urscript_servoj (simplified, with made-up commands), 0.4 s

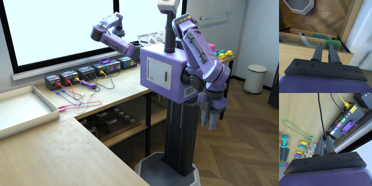R joints 123 37 -124 105 95 -98 14, -70 -656 281, -16 -15 -98, 70 -71 0, 11. L joints 160 -14 -57 114 49 -81 -41, 330 486 276, 0 0 -100, 0 100 0, 24. Torso joints 682. Base. Camera 1034 917 801, -57 -69 -45, -77 64 0
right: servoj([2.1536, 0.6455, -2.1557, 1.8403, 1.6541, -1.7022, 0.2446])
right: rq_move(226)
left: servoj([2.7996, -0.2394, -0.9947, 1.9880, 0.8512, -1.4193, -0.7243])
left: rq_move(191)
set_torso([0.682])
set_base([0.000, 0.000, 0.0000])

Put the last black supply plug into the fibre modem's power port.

right: servoj([2.0317, 0.3870, -1.9780, 1.9189, 1.6735, -1.6853, 0.2106])
right: rq_move(255)
left: servoj([2.7999, -0.2389, -0.9949, 1.9875, 0.8513, -1.4201, -0.7240])
